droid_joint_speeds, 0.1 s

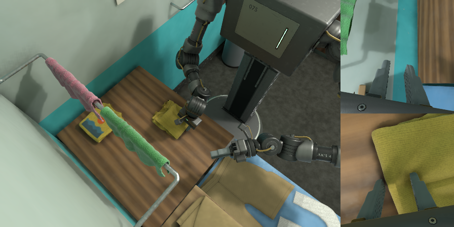R joints 22 6 -58 93 37 -106 18, 458 -82 786, 16 -16 -97, 1 -99 16, 40. L joints 49 52 -91 119 23 -24 -36, 553 145 1005, 76 -61 -21, -17 12 -98, 24. Torso joints 810. Base. Camera 854 218 1882, -32 -33 -89, -68 73 -2

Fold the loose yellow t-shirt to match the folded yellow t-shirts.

[-0.01, -0.01, 0.01, -0.03, 0.00, 0.03, -0.01, 0.64, 0.00, 0.00, 0.00, 0.00, 0.00, 0.00, 0.00, 0.78, 0.000, 0.000, 0.000, 0.00]
